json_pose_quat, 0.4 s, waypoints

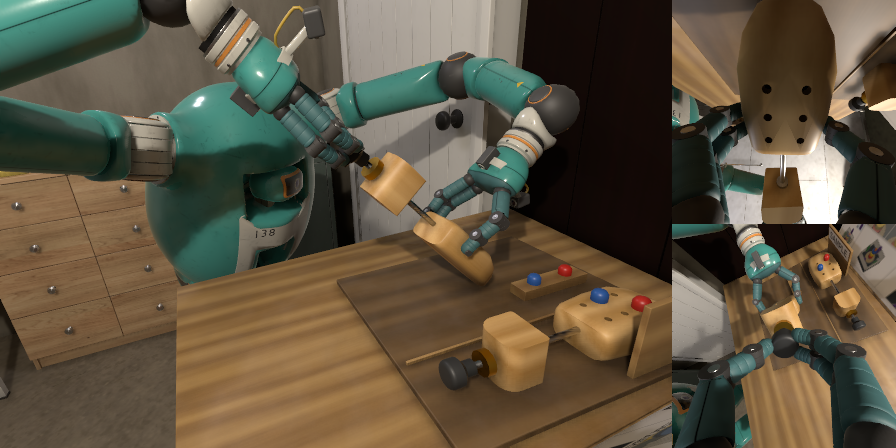R 478 -132 1084, 30 63 -72, 70 -65 -28, 18, tips 0 -19 144, 12 16 145, -12 17 146. L 544 10 929, -31 -67 -68, 90 -44 2, 75, tips 0 47 145, 12 -47 146, -12 -43 146. Base. Camera 789 -463 1160, -67 65 -37, 72 69 -8
{"right": {"position": [0.478, -0.132, 1.084], "rotation": [0.262, -0.868, -0.325, -0.270], "gripper": 0.018, "thumb": [0.000, -0.019, 0.144], "index": [0.012, 0.016, 0.145], "middle": [-0.012, 0.017, 0.146]}, "left": {"position": [0.544, 0.010, 0.929], "rotation": [0.219, 0.778, 0.482, -0.337], "gripper": 0.075, "thumb": [0.000, 0.047, 0.145], "index": [0.012, -0.047, 0.146], "middle": [-0.012, -0.043, 0.146]}, "base": [0.000, 0.000, 0.000]}

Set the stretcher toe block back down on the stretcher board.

{"right": {"position": [0.479, -0.128, 1.079], "rotation": [0.263, -0.869, -0.324, -0.266], "gripper": 0.004, "thumb": [0.000, 0.010, 0.129], "index": [0.012, -0.005, 0.136], "middle": [-0.012, -0.007, 0.135]}, "left": {"position": [0.545, 0.010, 0.929], "rotation": [0.221, 0.778, 0.480, -0.340], "gripper": 0.060, "thumb": [0.000, 0.002, 0.135], "index": [0.012, -0.011, 0.139], "middle": [-0.012, -0.008, 0.137]}, "base": [0.000, 0.000, 0.001]}
